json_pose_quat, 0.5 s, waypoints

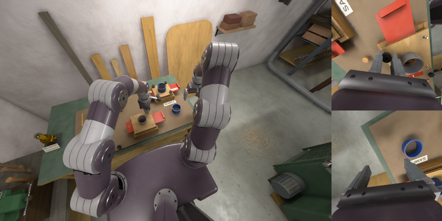R 404 -390 998, 1 0 -100, 23 97 0, 94. L 446 -67 957, 0 0 -100, -81 58 0, 26. Base. Camera 7 -28 1612, 50 -20 -84, -37 -93 0
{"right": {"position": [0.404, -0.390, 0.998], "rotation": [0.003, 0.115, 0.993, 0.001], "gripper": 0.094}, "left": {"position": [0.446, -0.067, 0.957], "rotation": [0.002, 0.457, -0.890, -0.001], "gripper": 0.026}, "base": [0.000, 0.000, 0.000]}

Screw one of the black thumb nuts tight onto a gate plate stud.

{"left": {"position": [0.447, -0.067, 0.950], "rotation": [0.000, 0.806, -0.592, 0.000], "gripper": 0.000}}
